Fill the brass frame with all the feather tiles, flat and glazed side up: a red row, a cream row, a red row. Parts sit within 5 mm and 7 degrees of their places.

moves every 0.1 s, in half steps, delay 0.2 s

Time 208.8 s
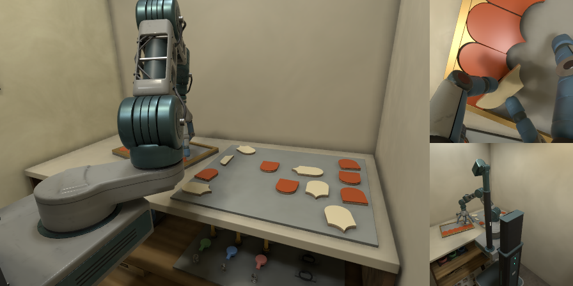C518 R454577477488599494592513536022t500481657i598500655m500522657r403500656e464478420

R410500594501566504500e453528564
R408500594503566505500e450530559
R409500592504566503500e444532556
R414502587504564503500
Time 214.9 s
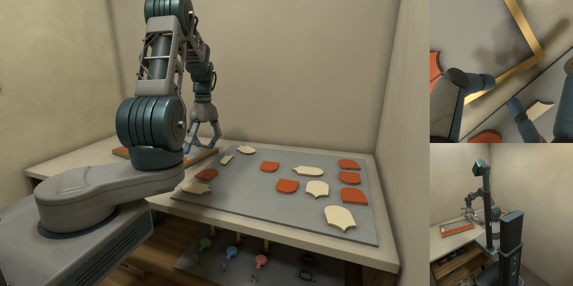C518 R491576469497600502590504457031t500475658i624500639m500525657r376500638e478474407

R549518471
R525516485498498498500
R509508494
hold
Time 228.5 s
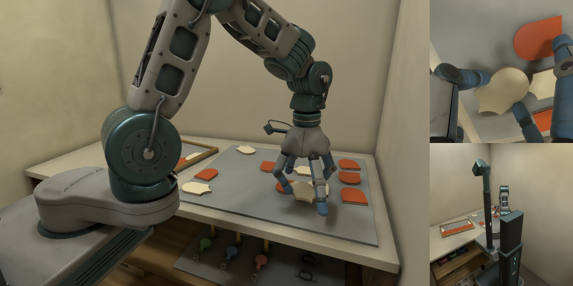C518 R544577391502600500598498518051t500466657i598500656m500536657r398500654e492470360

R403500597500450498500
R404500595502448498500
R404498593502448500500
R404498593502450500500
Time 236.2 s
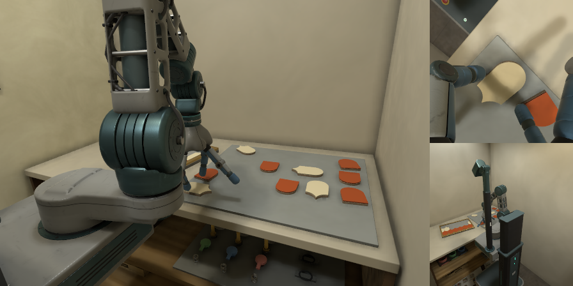C518 R481580410500600501543499590066t500457658i624500638m500542658r376500638e470464359

R500528500498500500500t500504499i499500501m500494499r501500500
R500532502t500501500i499500500m500499500r500500499
R500526502t500504499i499500501m500494499r501500501e504510519
R500514500t500501500i500500499m500500501r499500499e503508507
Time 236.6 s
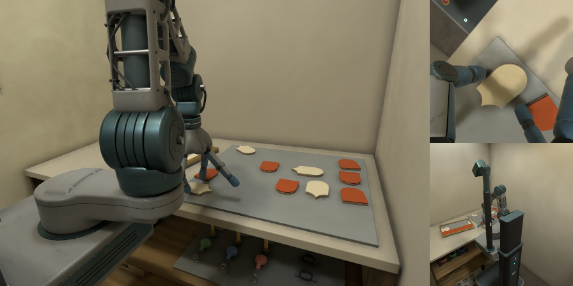C518 R481584410500600499543501590061t500460657i624500638m500539657r377500639e471465363

R500504498m500501500e500502502
Re502500502
hold
Rt500504501m500496501
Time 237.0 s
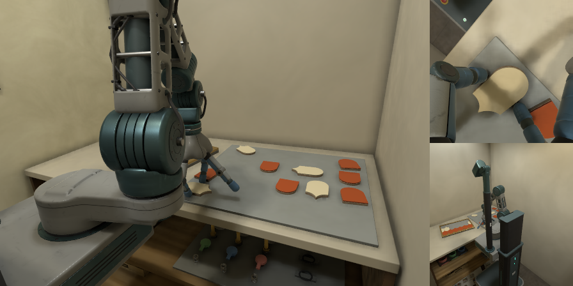C518 R481586410500600500543500590060t500460657i624500638m500539657r376500638e471466364

Rm500496501
Rt500504500
Rt500506500m500494500
Rt500507499m500493499
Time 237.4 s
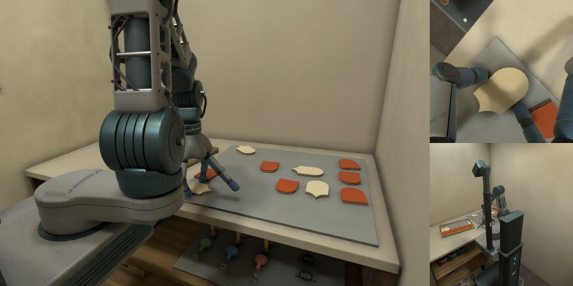C518 R481585410500600500543500590058t500462658i624500638m500539658r376500638e471466364

Rt500501499
Rt500503499m500496499
Rt500505498i498500501m500492497r502500501
Rt500509497i495500505m500488496r505500505
Rt500510497i493500506m500485495r507500506
Ri493500505r507500505
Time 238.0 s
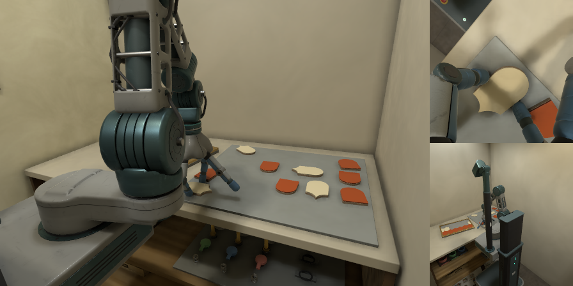C518 R481585410500600500543500590053t500464657i623500639m500537657r377500639e471466364

Rt500508498i493500505m500487496r507500505
Ri493500505r507500505
Ri493500505r507500505
R500502498i493500505r507500505
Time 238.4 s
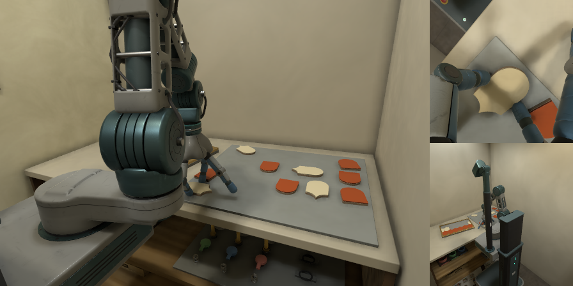C518 R481586410500600500543500590051t500466657i615500645m500536657r385500645e471466364

R500490498i493500505r507500505
R500474502i493500504r507500504
R493462515500494500500i493500504r507500504
R484460529500486500500
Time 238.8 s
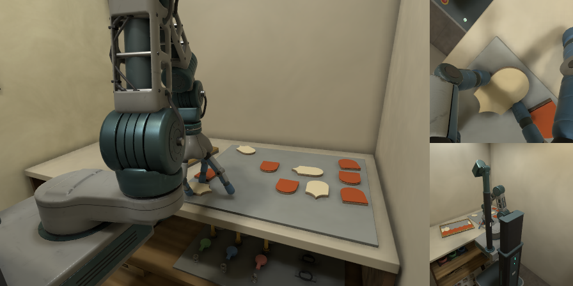C518 R481584410500600500543500590051t500466657i607500651m500536657r393500651e471466362

R470472557502476500500i494500503r506500503
R457484583502466500500
R445494605504456499500
R438498618504452499500
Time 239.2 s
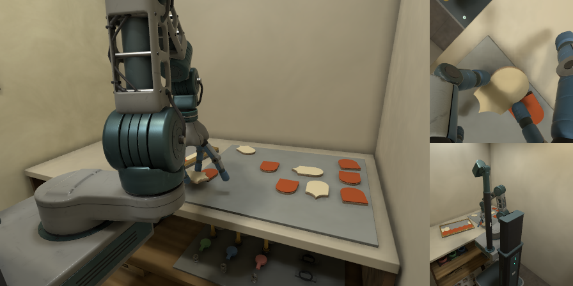C518 R475577422500600501528499596051t500466657i600500655m500536657r400500655e470465366

R435498622506450499500
R437500624506448501500
R437500624506448501500e480532594
R437500624506448501500e478542591
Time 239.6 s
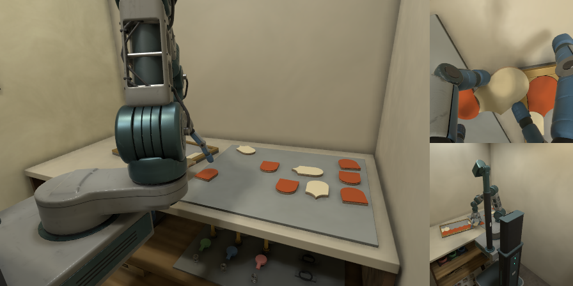C518 R463577444500600504495496600051t500466657i599500655m500536657r401500655e467469387

R435500622508448502500
R435500624507448504500
R437500626506450503500
R439500623506450503500
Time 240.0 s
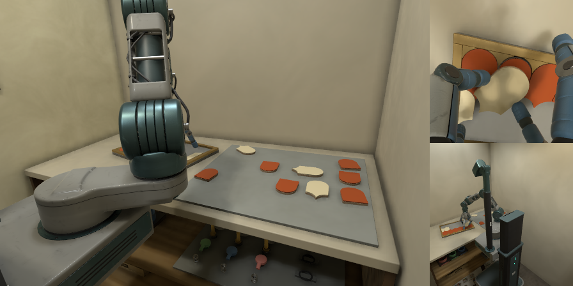C518 R449577471497600506458493590051t500466657i598500655m500536657r401500655e461477408

R444504611506454503500
R451510596506460503500
R466514569506472503500
R482514541504484503500
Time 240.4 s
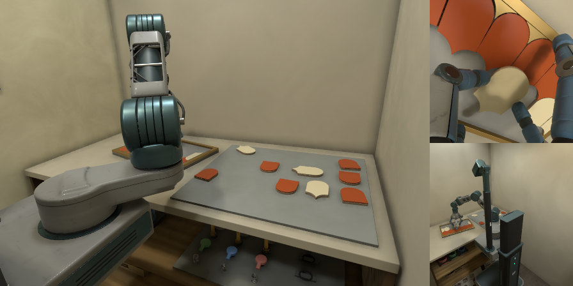C518 R436577496492600506429490570051t500466657i598500655m500536657r401500655e455487428

R495508517
R499502506
R500500500502500500500
hold
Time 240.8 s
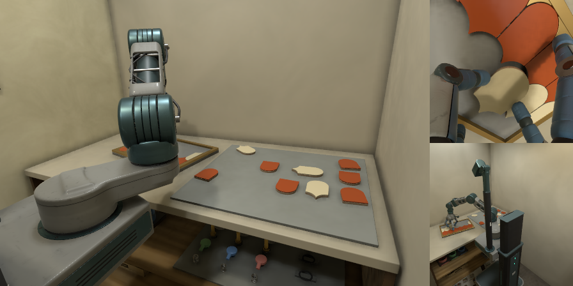C518 R432580504490599507422488561051t500466657i598500655m500536657r401500655e453490433

hold
R504502501
R506506501
R504512501
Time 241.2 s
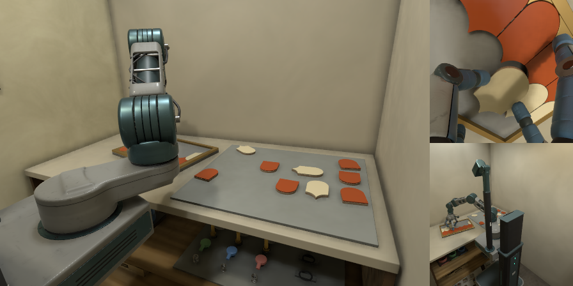C518 R433580504490599507422488561051t500466657i598500655m500536657r401500655e453490433

R502516500
R500514500
R498508498
R493504493
